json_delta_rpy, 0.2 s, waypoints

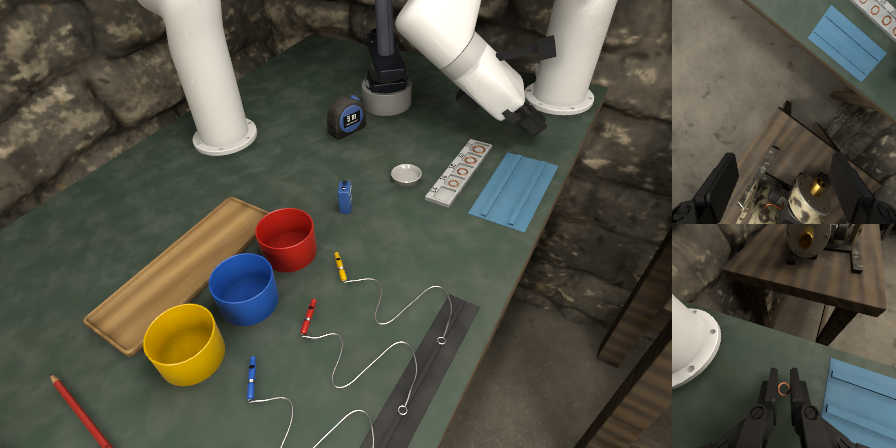R 188 215 45, 24 71 -66, 95 -32 0, 12. L 453 324 229, 6 -15 -99, -100 2 -7, 89. Camera 834 -130 470, -72 0 -69, 8 99 -9

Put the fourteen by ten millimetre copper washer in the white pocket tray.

{"right": {"position": {"x": 26.9, "y": -39.1, "z": 10.1}, "rotation": {"roll": -0.5, "pitch": 0.5, "yaw": -1.0}, "grip": 0.12}, "left": {"position": {"x": -0.1, "y": 0.0, "z": 0.1}}}
